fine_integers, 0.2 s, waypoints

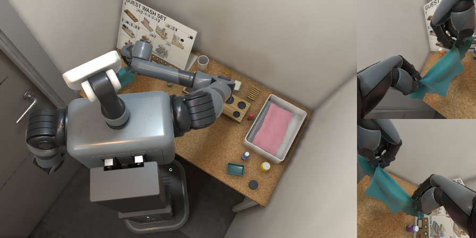R 514 19 210, -1 0 -100, 79 61 -1, 2, tips 15 38 123, 24 55 124, 6 58 125, -13 50 121. L 445 153 211, -1 0 -100, -96 -27 1, 0, tips 18 -40 122, 24 -58 125, 6 -56 124, -13 -50 121. Base. Camera -249 -127 1408, 36 -4 -93, -11 -99 0
51421,1917,21034,-13867,-28143,72,182,1535,3822,12268,2424,5536,12440,560,5771,12494,-1286,5039,12148,44506,15341,21070,24933,-18959,-78,3,1816,-4043,12237,2447,-5804,12539,560,-5588,12410,-1280,-4962,12097,0,0,0

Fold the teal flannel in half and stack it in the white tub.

51248,1769,21127,-13878,-28151,39,0,2184,7035,10668,2232,3626,11551,560,4582,11956,-1309,5086,12104,44321,15227,21180,24949,-18985,-75,0,2163,-6974,10726,2251,-3631,11584,560,-4676,11927,-1288,-4954,12098,-1510,54,-740
